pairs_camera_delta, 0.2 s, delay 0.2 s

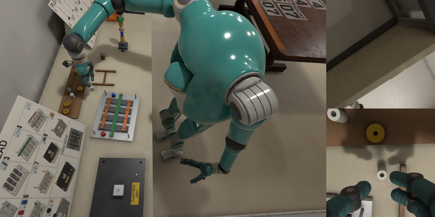R -380 -138 846, -12 50 86, -7 -87 50, 22, tips 0 -20 145, 12 19 146, -12 20 147. L 134 343 905, -96 -3 -28, 24 42 -88, 126, tips 0 75 145, 12 -74 147, -12 -74 147. Base. Camera 1544, 12 -49 -86

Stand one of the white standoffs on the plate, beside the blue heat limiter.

R: position x=-1 y=+7 z=+11 rotation rx=+0.5 ry=-0.2 rz=+0.1 thumb thumb_x=+0 thumb_y=+0 thumb_z=+0 index index_x=+0 index_y=+0 index_z=+0 middle middle_x=+0 middle_y=+0 middle_z=+0 | L: position x=+0 y=+0 z=+0 | base forward=+0 left=+0 turn_left=+0.0
